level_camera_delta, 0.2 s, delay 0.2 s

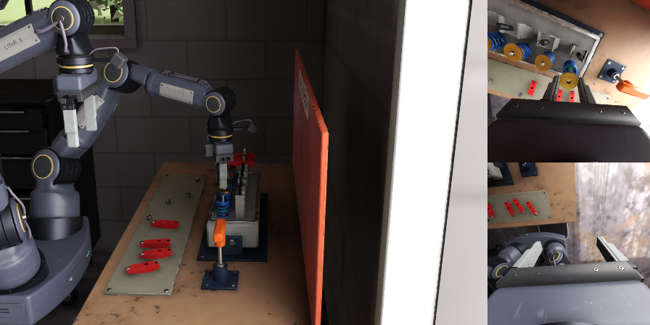R -322 301 1104, 0 100 0, -4 0 -100, 110. L -64 545 1480, 0 100 1, 22 1 -98, 36. Base. Camera 738, 0 32 95, 100 1 0

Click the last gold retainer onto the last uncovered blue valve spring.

R500500501500500500500 L503515498499497500464 B500500500
